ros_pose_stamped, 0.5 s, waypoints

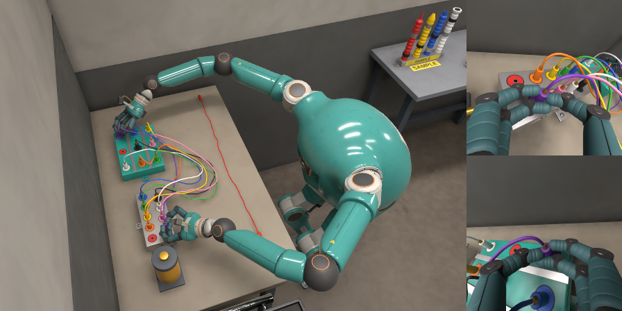R 782 -395 65, 74 41 -54, 27 -91 -31, 0, tips 0 -8 129, 12 14 132, -12 -4 127. L 702 62 64, 68 -60 -43, -49 -80 35, 0, tips 0 10 129, 12 -13 131, -12 3 124. Base. Camera 708 741 1162, -22 -61 -76, -94 33 0
right_pose: {position: {x: 0.7818, y: -0.3948, z: 0.0649}, orientation: {x: -0.875, y: -0.055, z: -0.435, w: 0.204}}
right_gripper: {position: 0.0000}
right_thumb: {thumb_x: 0.0000, thumb_y: -0.0081, thumb_z: 0.1290}
right_index: {index_x: 0.0115, index_y: 0.0144, index_z: 0.1321}
right_middle: {middle_x: -0.0115, middle_y: -0.0038, middle_z: 0.1274}
left_pose: {position: {x: 0.7023, y: 0.0624, z: 0.0642}, orientation: {x: 0.833, y: -0.138, z: 0.455, w: 0.283}}
left_gripper: {position: 0.0000}
left_thumb: {thumb_x: 0.0000, thumb_y: 0.0098, thumb_z: 0.1288}
left_index: {index_x: 0.0115, index_y: -0.0125, index_z: 0.1306}
left_middle: {middle_x: -0.0115, middle_y: 0.0026, middle_z: 0.1240}
base: {forward: 0.0000, left: 0.0000, turn_left: 0.000}

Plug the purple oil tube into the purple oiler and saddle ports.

right_pose: {position: {x: 0.7834, y: -0.3948, z: 0.0484}, orientation: {x: -0.878, y: -0.039, z: -0.432, w: 0.203}}
right_thumb: {thumb_x: 0.0000, thumb_y: 0.0127, thumb_z: 0.1109}
right_index: {index_x: 0.0115, index_y: -0.0117, index_z: 0.1165}
right_middle: {middle_x: -0.0115, middle_y: -0.0137, middle_z: 0.1182}
left_pose: {position: {x: 0.7042, y: 0.0620, z: 0.0482}, orientation: {x: 0.849, y: -0.148, z: 0.419, w: 0.285}}
left_thumb: {thumb_x: 0.0000, thumb_y: -0.0079, thumb_z: 0.1182}
left_index: {index_x: 0.0115, index_y: 0.0135, index_z: 0.1058}
left_middle: {middle_x: -0.0115, middle_y: 0.0074, middle_z: 0.1200}
base: {forward: 0.0000, left: -0.0001, turn_left: 0.000}
